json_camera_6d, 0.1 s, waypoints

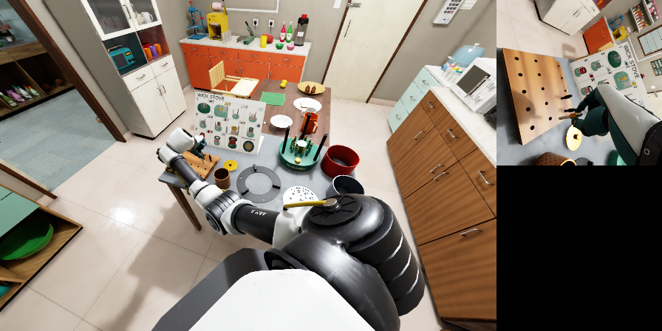R -230 -52 807, 27 56 78, -28 -73 62, 0, tips 15 37 124, 16 59 125, 7 44 66, -10 40 58, -21 40 53. Base. Head -41 49. Camera 713, 0 -65 -76
{"arm": {"position": [-0.230, -0.052, 0.807], "rotation": [-0.920, 0.389, 0.043, -0.281, -0.732, 0.621], "gripper": 0.000, "thumb": [0.015, 0.037, 0.124], "index": [0.016, 0.059, 0.125], "middle": [0.007, 0.044, 0.066], "ring": [-0.010, 0.040, 0.058], "little": [-0.021, 0.040, 0.053]}, "base": [0.000, 0.000, 0.000], "head": [-0.723, 0.850]}

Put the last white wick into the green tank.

{"arm": {"position": [-0.229, -0.058, 0.801], "rotation": [-0.922, 0.385, 0.039, -0.277, -0.728, 0.627], "gripper": 0.000, "thumb": [0.016, 0.047, 0.121], "index": [0.018, 0.049, 0.122], "middle": [0.007, 0.044, 0.064], "ring": [-0.010, 0.041, 0.057], "little": [-0.021, 0.041, 0.051]}, "base": [0.000, 0.000, 0.000], "head": [-0.710, 0.847]}
